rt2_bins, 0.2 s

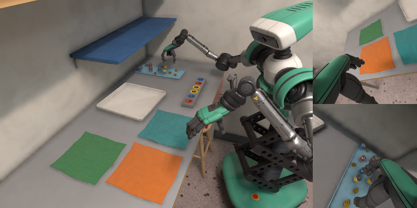R 601 -521 121, 0 1 -100, 87 -48 -1, 65, tips 15 6 125, 23 87 126, 6 85 126, -10 40 66, -22 39 60. L 473 365 223, 0 0 -100, -100 0 0, 96, tips 15 12 123, 21 -106 124, 4 -106 125, -12 -107 122, -28 -104 102. Base. Camera 601 972 760, 6 -83 -56, -100 -4 -5

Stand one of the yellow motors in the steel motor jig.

0 137 98 121 128 127 118 98 128 129 128 128 126 128 128 126 128 128 128 128 128 128 128 128 128 128 128 128 128 0 128 128 128 128 128 128 128 128 128 128 128 128 128 128 128 128 128 128
